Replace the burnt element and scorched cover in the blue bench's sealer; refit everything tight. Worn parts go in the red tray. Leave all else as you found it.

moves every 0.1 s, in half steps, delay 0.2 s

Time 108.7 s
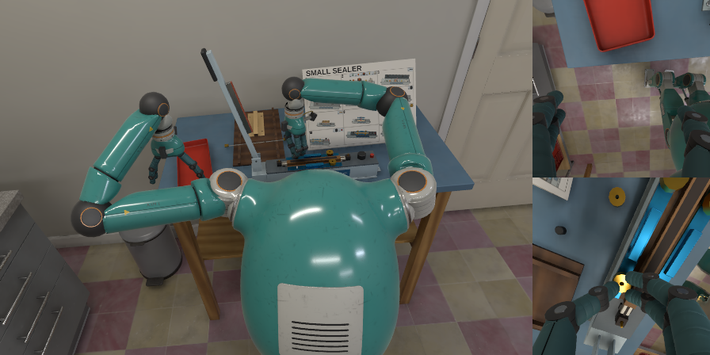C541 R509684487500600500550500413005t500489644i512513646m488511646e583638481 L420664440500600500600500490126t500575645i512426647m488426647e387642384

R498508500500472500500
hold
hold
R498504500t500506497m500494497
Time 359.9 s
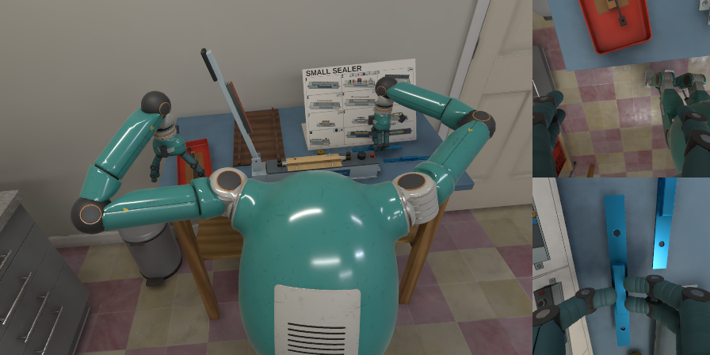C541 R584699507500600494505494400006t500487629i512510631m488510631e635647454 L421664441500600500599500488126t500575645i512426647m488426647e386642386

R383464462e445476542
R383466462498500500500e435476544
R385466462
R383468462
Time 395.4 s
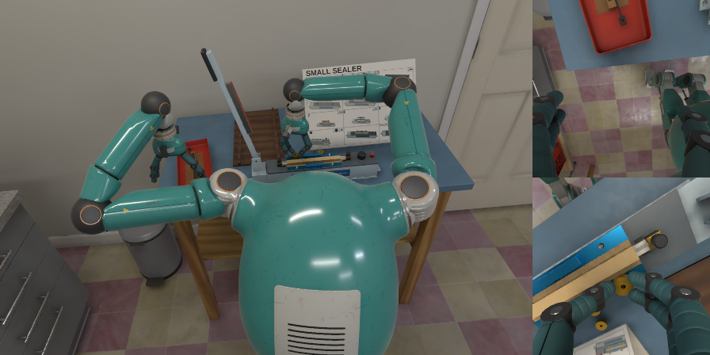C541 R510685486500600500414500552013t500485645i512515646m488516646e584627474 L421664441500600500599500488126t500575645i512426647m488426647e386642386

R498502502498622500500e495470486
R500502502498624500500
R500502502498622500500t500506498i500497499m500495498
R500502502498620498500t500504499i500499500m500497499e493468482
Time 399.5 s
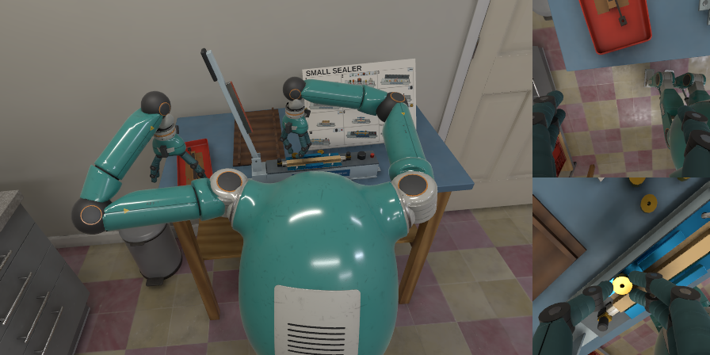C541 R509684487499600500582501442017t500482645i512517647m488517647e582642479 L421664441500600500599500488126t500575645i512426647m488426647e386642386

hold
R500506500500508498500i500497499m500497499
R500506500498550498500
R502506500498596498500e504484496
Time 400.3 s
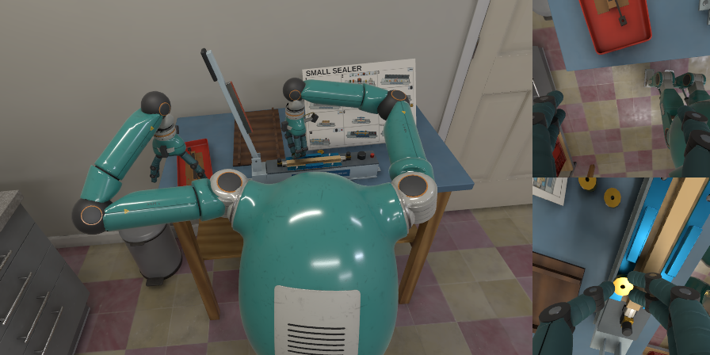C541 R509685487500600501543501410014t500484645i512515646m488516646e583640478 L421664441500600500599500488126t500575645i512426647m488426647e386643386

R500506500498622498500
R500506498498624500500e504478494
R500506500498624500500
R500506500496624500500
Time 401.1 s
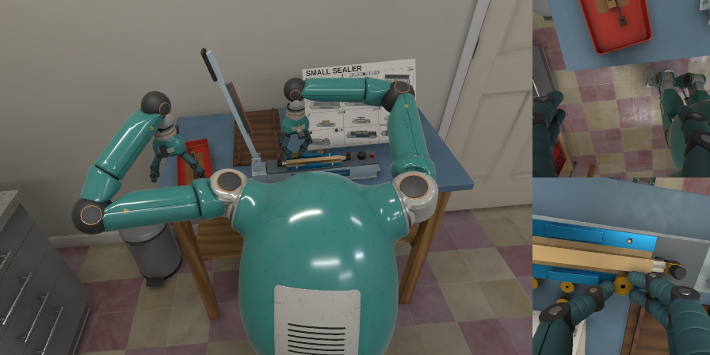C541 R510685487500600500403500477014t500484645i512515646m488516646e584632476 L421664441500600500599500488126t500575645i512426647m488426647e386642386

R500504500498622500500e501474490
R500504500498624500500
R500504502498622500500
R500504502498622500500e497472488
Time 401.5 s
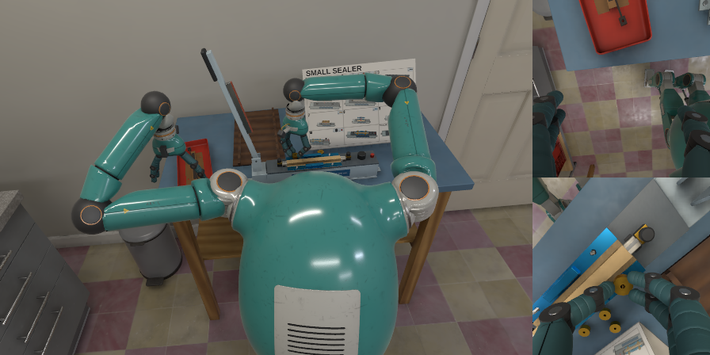C541 R509685486500600500428500570014t500484645i512515646m488516646e584626474 L421664441500600500599500488126t500575645i512426647m488426647e386642386

R502504502498622498500
R502504502498624498500
R500504502498622500500e495470484
R500504502498622500500
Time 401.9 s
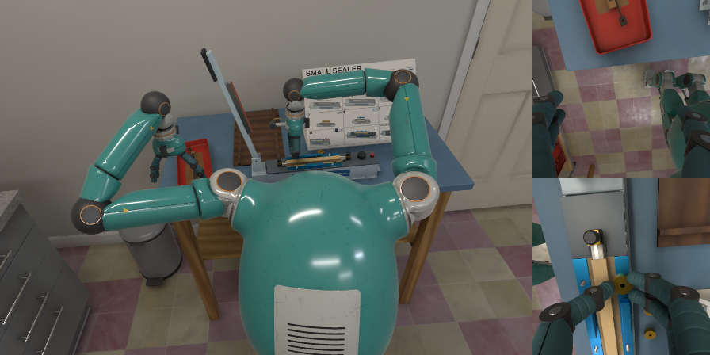C541 R509685486500600500509500600013t500484644i512514646m488515646e583621471 L421664441500600500599500488126t500575645i512426647m488426647e386642386

R500504502498622500500
R500504502498614500500e491470483
R500504502498574500500
hold
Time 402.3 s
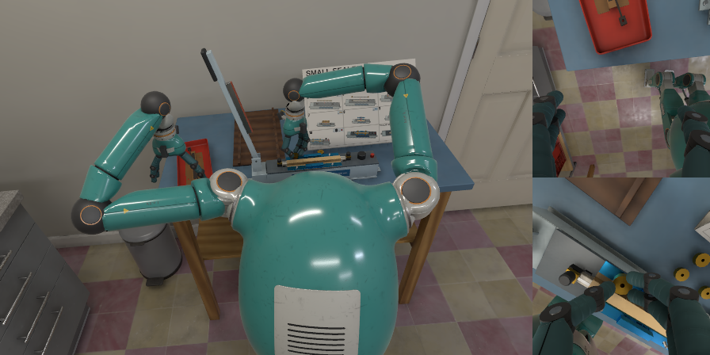C541 R509685486499600500583500557012t500485644i512514646m488514646e582615468 L421664441500600500599500488126t500575645i512426647m488426647e386642386

hold
hold
R502498500t500501500i500499500m500498500
R502492500500494498500t500501500i500499500m500499500
R502494500500454500500t500498500i500502500m500502500
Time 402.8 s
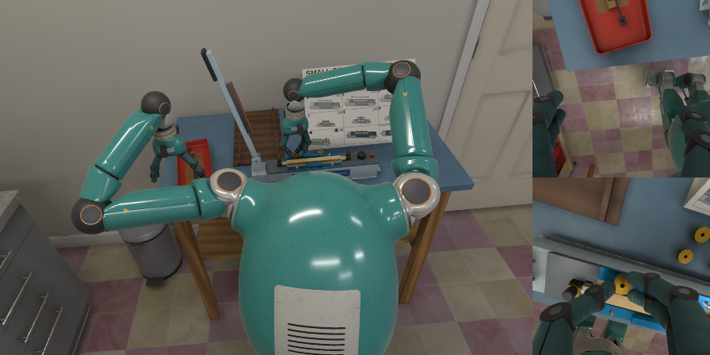C541 R509685486499600500593501538012t500485644i512514645m488514646e581612467 L421664441500600500599500488126t500575645i512426647m488426647e386642386

R500498500502408500500t500497500i500504500m500504500e509522513
R502500500502386500500t500496501i500504501m500504501
R500500500502382500500t500497501i500504501m500503501e507528516
R500500500502380502500
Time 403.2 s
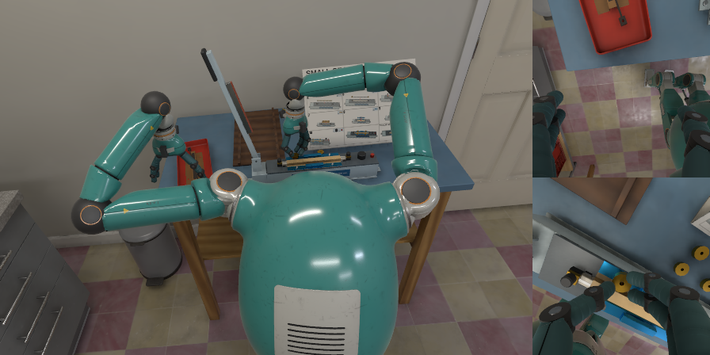C541 R509684486500600500581500559012t500484644i512514646m488515646e582614468 L421664441500600500599500488126t500575645i512426647m488426647e386642386

R500500500502380502500i500501500m500499500e507528514
R502502500502382500500t500504499i500497499m500497499
R502502500502380500500t500501500i500498500m500499500e503526512
R502500500502380500500t500503499i500498499m500498499
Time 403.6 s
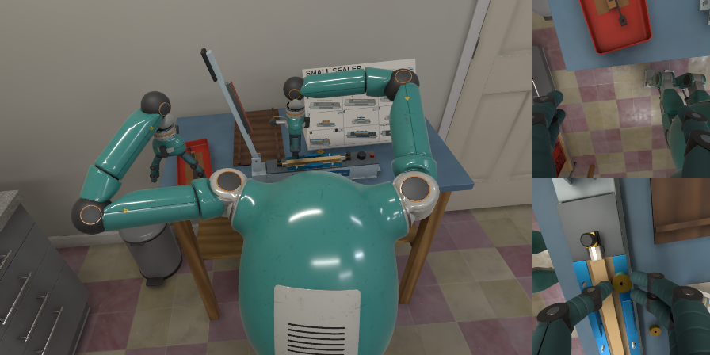C541 R509684486500600500506500600019t500481645i512518646m488518647e584621471 L421664441500600500599500488126t500575645i512426647m488426647e386642386

R500500502502380500500t500499501i500500501m500500501
R500502502502382502500e503526510
R500500502502382502500
R500498500502380500500e497522508
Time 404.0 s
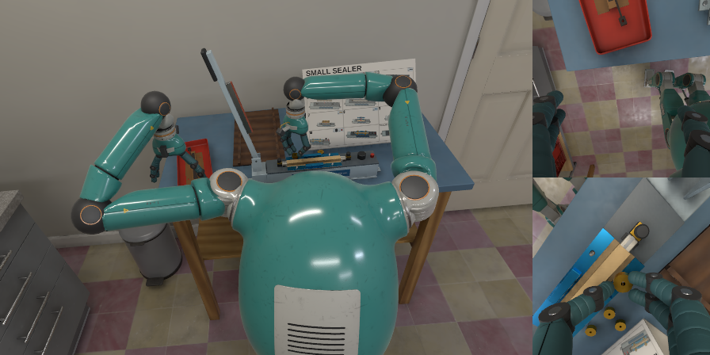C541 R510684486500600500419500559015t500483645i512516646m488516646e584627474 L421664441500600500599500488126t500575645i512426647m488426647e386642386

R500500500502380500500
R500502502502382500500e496518506
R500502502502382500500
R498500500502380500500
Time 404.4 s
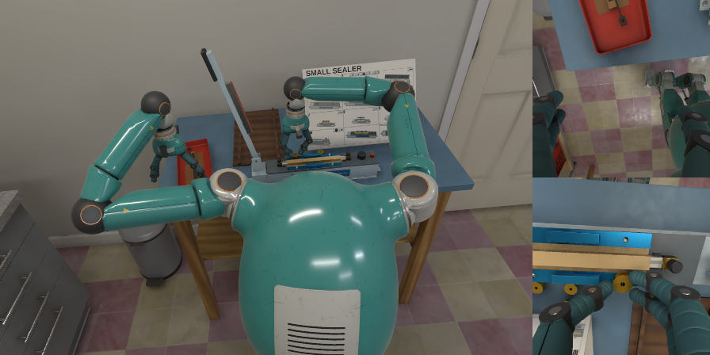C541 R510684487499600500403500474017t500482646i512517647m488516647e584632476 L421664441500600500599500488126t500575645i512426647m488426647e386642386

R498500500502380500500e494520506
R498500500500380502500
R498500500500382502500e496516504
R498502500502382500500
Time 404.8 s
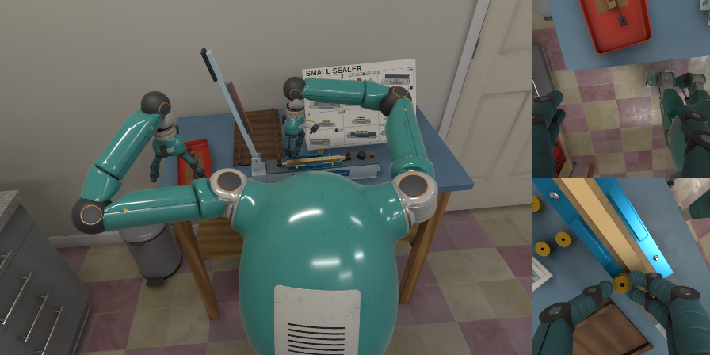C541 R509684487500600501459500409017t500482646i512517647m488516647e583637477 L421664441500600500599500488126t500575645i512426647m488426647e386642386

R498500500502380500500e496510502
R498500500502380502500
R500500500502388502500t500502499i500499499m500498499
R500508500502430500500t500502500i500498500m500499500
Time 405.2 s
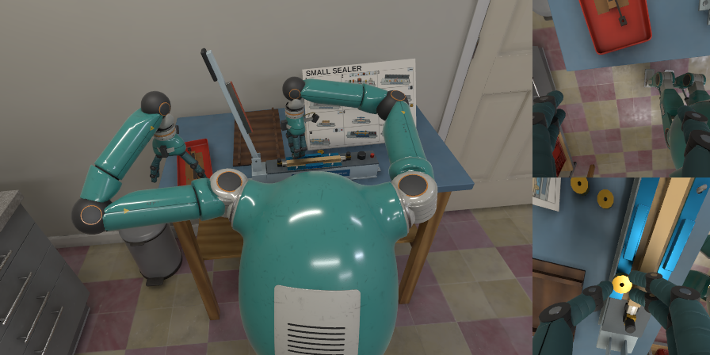C541 R509684487500600500545500411017t500482646i512517647m488516647e582640478 L421664441500600500599500488126t500575645i512426647m488426647e386642386

R500512500500474500500t500504500i500496500m500496500
R500508500t500503499i500498499m500497499
R500506500500510500500t500505497i500497498m500495498
R500508500500550498500
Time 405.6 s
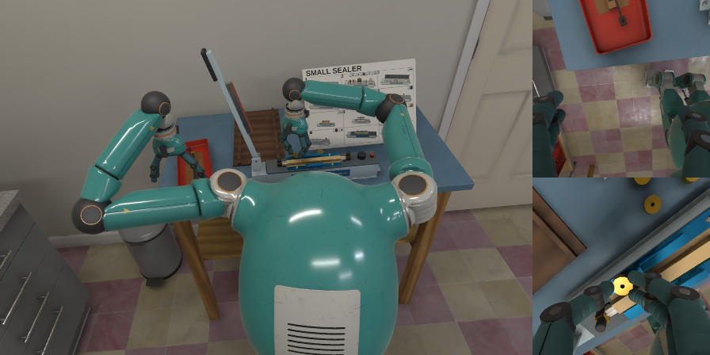C541 R509685487500600500585500447015t500483646i512515647m488515647e582643479 L421664441500600500599500488126t500575645i512426647m488426647e386642386

R502506500498594498500t500505498e504488500
R502506500498616500500i500498500
R502504500498622500500e508482495
R502504500498622498500
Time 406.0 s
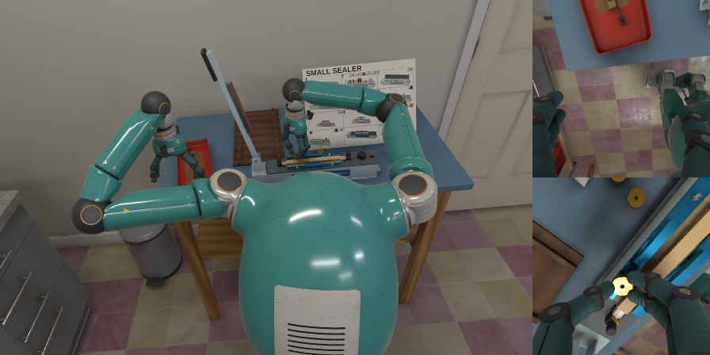C541 R509685487500600500561500421013t500484645i512514646m488514646e582642479 L421664441500600500599500488126t500575645i512426647m488426647e386642386

R502504500498622498500
R502504500498622498500e504484496
R502504500498622500500
R502504500498624500500e504478494
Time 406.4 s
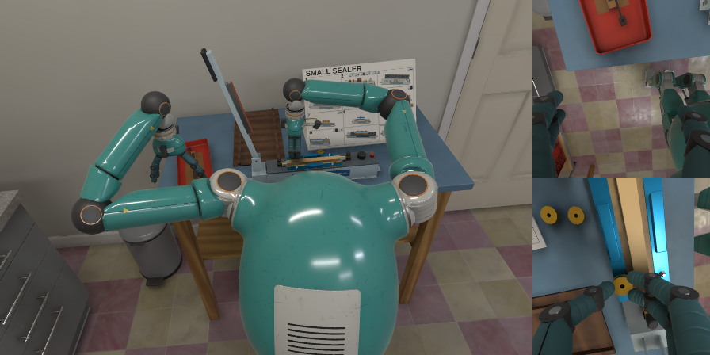C541 R509685487500600501478500403013t500484645i512515646m488515646e583639478 L421664441500600500599500488126t500575645i512426647m488426647e386642386

R502504500498622498500
R502504500496624498500
R500504500498622500500e502480494
R500504500498622500500
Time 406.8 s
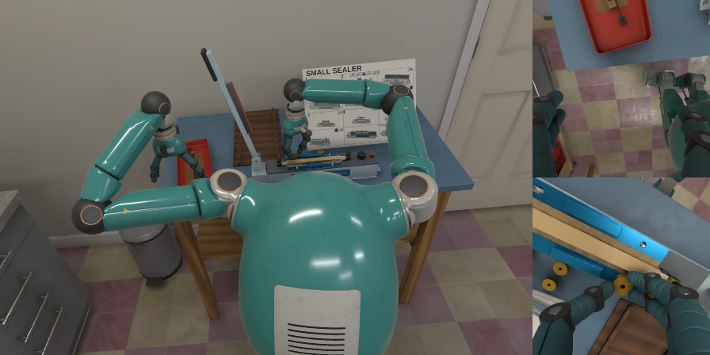C541 R510685487500600501410500456013t500484645i512514646m488515646e584634477 L421664441500600500599500488126t500575645i512426647m488426647e386642386

R500504500498622500500e503472490
R500504500498622500500
R500504500498622498500
R500504500498622498500
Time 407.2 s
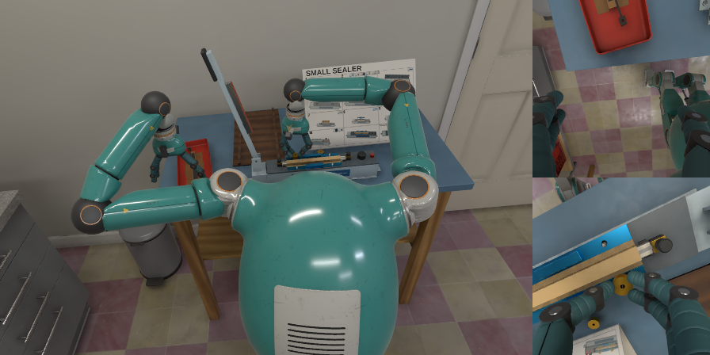C541 R509685486499600500409499542013t500484645i512515646m488515646e584629475 L421664441500600500599500488126t500575645i512426647m488426647e386642386

R500504500498622500500e499472488
R500504502498622500500
R502504502498622500500
R502502502498622500500e495470486
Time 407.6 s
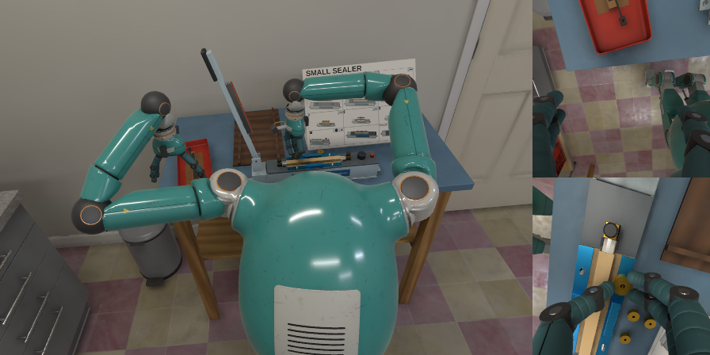C541 R509685486500600500476499597013t500484645i512515646m488515646e584624473 L421664441500600500599500488126t500575645i512426647m488426647e386642386

R500502502498624500500
R500504500496622498500e491468483
R502504500496614498500
R502502500498572500500
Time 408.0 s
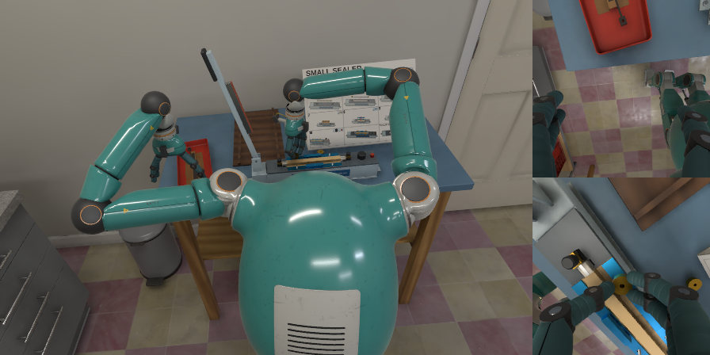C541 R509685486499600501560500580013t500484645i512514646m488514646e583618470 L421664441500600500599500488126t500575645i512426647m488426647e386642386

R502502500500528500500
hold
hold
R502496500t500503499i500498499m500498499
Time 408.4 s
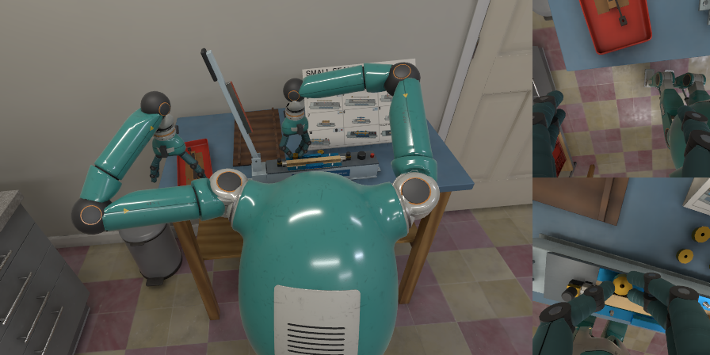C541 R509685486499600500593501537013t500484645i512514646m488514646e582614468 L421664441500600500599500488126t500575645i512426647m488426647e386642386

R502492500500492500500t500501500i500499500m500499500
R502494500502450500500t500499500i500501500m500501500
R500498500502406500500t500496500i500503500m500504500e507520512
R500500500502386500500t500496501i500505501m500505501
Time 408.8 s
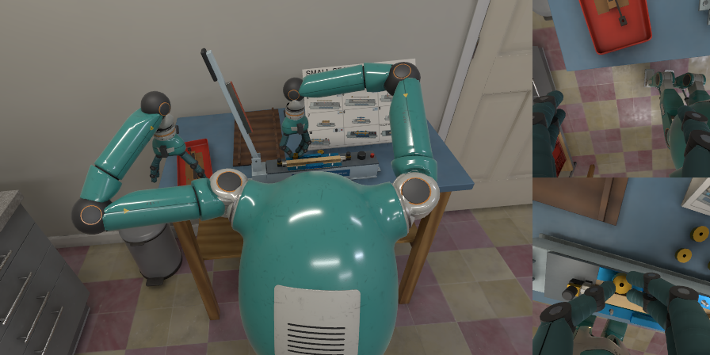C541 R509685486500600500592500539011t500485644i512514646m488513646e582614468 L421664441500600500599500488126t500575645i512426647m488426647e386642386

R500500498502382500500
R502500498502382500500t500498501e507528514
R502500500502380500500t500499500i500499500m500500501
R502500502502380500500t500504499i500496499m500497499e505526512
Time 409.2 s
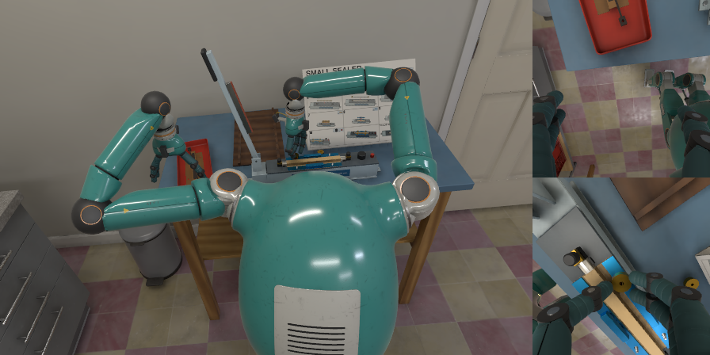C541 R509684486500600500539500592019t500481645i512518647m488517646e583620471 L421664441500600500599500488126t500575645i512426647m488426647e386642386

R500502502500380502500t500501500i500499500m500499500
R500500500500382502500t500504499i500497499m500496499e503524510
R500502500502380500500t500500501i500501500m500499500
R500500502504380500500i500501500m500501500
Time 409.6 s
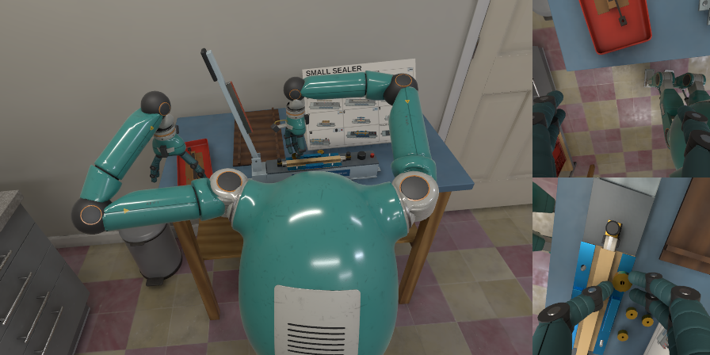C541 R510684486500600500452500588016t500483645i512516646m488516646e584626473 L421664441500600500599500488126t500575645i512426647m488426647e386642386

R500500502502382500500i500501500m500501500e499522508
R500500502500382500500
R500500500502380500500e498518506
R500502500502380502500
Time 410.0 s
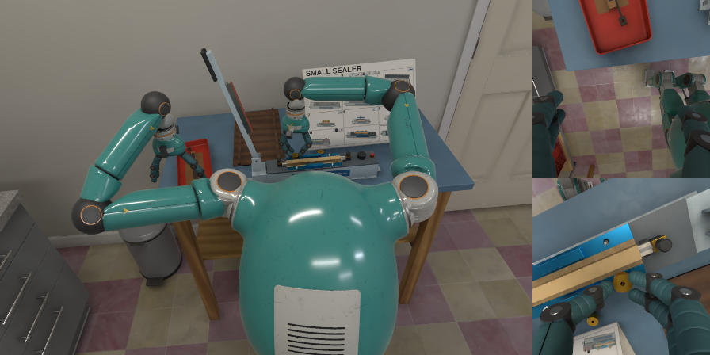C541 R510684487500600500402500519016t500483646i512516646m488516646e584631475 L421664441500600500599500488126t500575645i512426647m488426647e386642386

R498500500502380502500
R498502502502382500500e494520506
R498500502502382500500
R500500500502380500500e496516504
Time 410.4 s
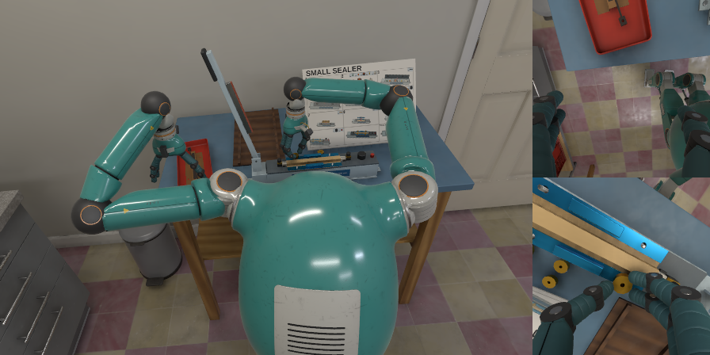C541 R509684487499600500424500435016t500483646i512516646m488516646e584636477 L421664441500600500599500488126t500575645i512426647m488426647e386642386

R498500500502380500500
R498500500502380500500e494516504
R498500500500382502500
R500502498500380502500e498510504
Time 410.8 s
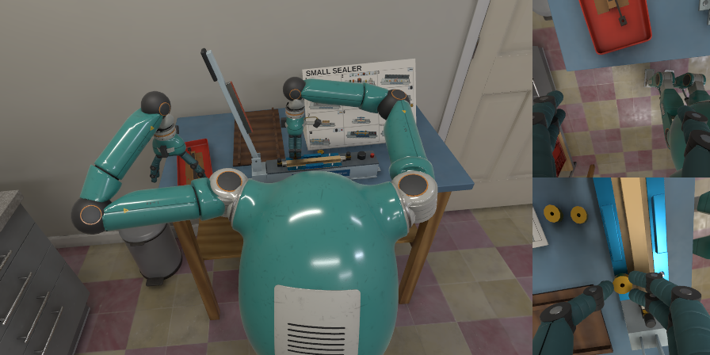C541 R509684487500600500503500400016t500483646i512516646m488516646e583640478 L421664441500600500599500488126t500575645i512426647m488426647e386642386

R500502498502388502500t500502499i500501500
R500506500502430500500t500505498i500498499m500498499
R498510500t500507498i500496499m500496499
R500510500500496500500
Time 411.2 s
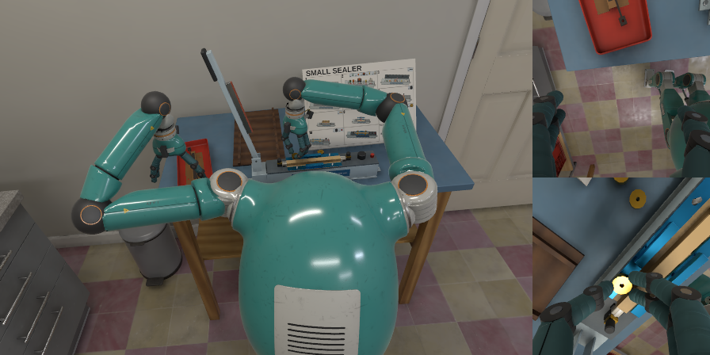C541 R509684487499600500578501437016t500483646i512517646m488516646e582643479 L421664441500600500599500488126t500575645i512426647m488426647e386642386

R502508500500508500500t500504499
R502508500498550498500
R502508500498596498500
R502508500498616498500m500496499e506488500
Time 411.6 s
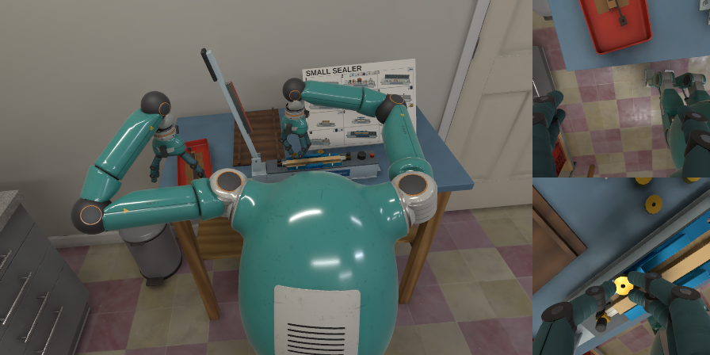C541 R509685487499600501584501445012t500486645i512515646m488515646e582644479 L421664441500600500599500488126t500575645i512426647m488426647e386642386

R502508500498622498500e504482496
R502508500496622498500e506482496
R502508498496624500500
R502508498498622500500
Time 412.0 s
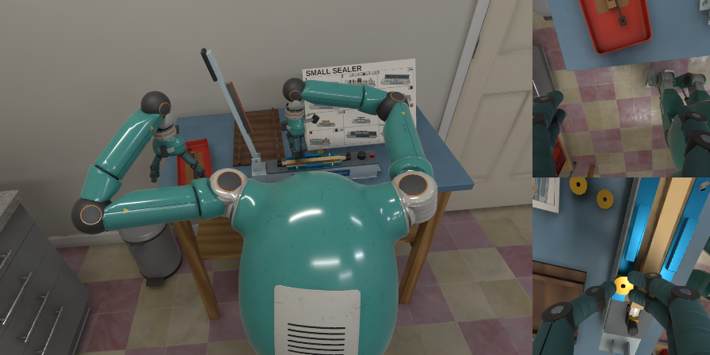C541 R509685487500600501522501402012t500486645i512515646m488515646e583641478 L421664441500600500599500488126t500575645i512426647m488426647e386642386

R502508498498622498500
R500508498496622498500e500484496
R500508498496622500500e504478494
R500506498498622500500
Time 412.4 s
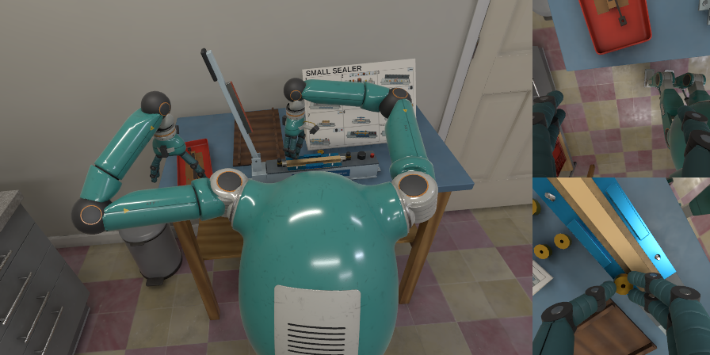C541 R509685487499600501447500415012t500486645i512515646m488515646e584637478 L421664441500600500599500488126t500575645i512426647m488426647e386642386

R500506500498622498500
R500508500498622500500
R500506500498622500500e504482494
R500506500496622500500
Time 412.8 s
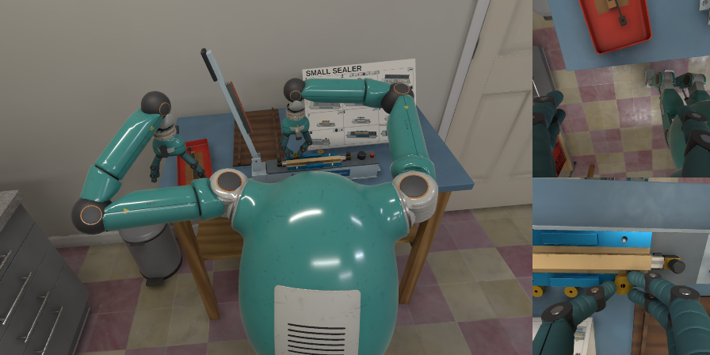C541 R510685487500600501400500499012t500486645i512515646m488515646e584633476 L421664441500600500599500488126t500575645i512426647m488426647e386642386

R500506500496624500500e497472490
R500506500498624500500
R500506502498622498500
R500506502498622498500
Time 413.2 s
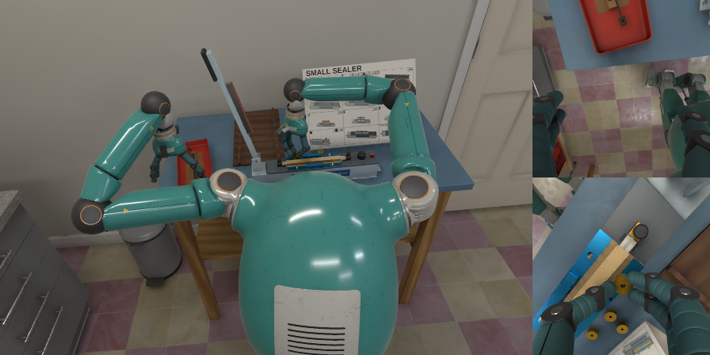C541 R509685486500600500436500577012t500486645i512515646m488515646e584628474 L421664441500600500599500488126t500575645i512426647m488426647e386642386

R500506502498624498500e497472488
R502506502498622500500
R502506502498624500500
R502506502498624498500e495470484
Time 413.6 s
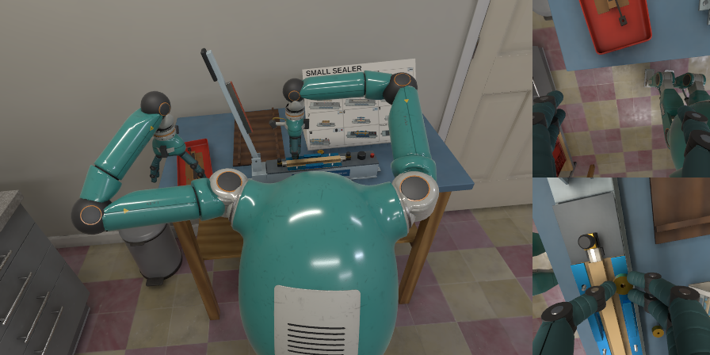C541 R509685486500600500508500600012t500486645i512515646m488515646e583623472 L421664441500600500599500488126t500575645i512426647m488426647e386642386

R502506502498614498500
R500506502498574500500
Rm500499499
Rt500504499m500498500
